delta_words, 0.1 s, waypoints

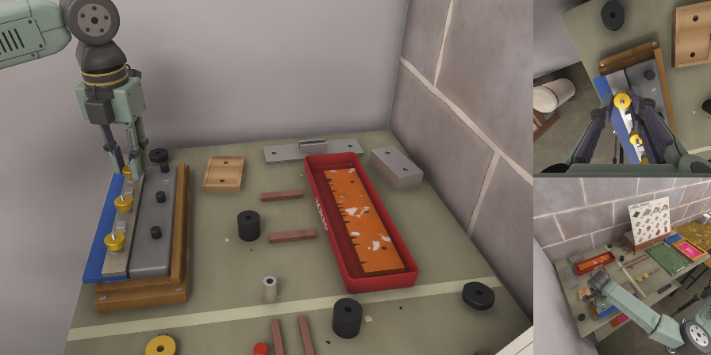R -244 402 604, 0 100 0, 98 0 -21, 26. Base. Camera 484, -2 59 81, 100 3 0

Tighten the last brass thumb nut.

R right 1 up 1 cw 43 close 8 B501500500
